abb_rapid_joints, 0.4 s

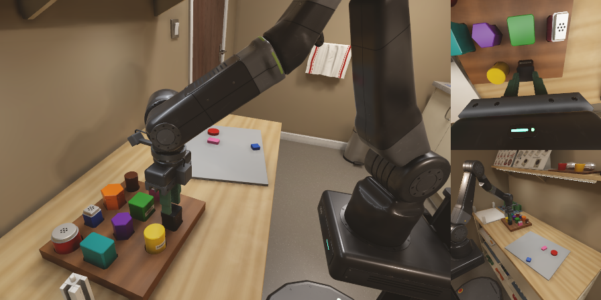R joints -22 42 84 0 54 31, 562 130 95, 0 0 -100, -16 -99 0, 28. Torso joints 499. Camera 384 537 497, 13 -86 -50, -98 -20 8
MoveAbsJ [-21.6,42.2,83.8,0.2,54.0,30.7], vmax, fine, tool0;
g_MoveTo 28.2;
Set_torso [498.6];

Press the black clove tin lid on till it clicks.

MoveAbsJ [-21.6,42.5,84.0,0.2,53.5,30.7], vmax, fine, tool0;
g_MoveTo 12.9;
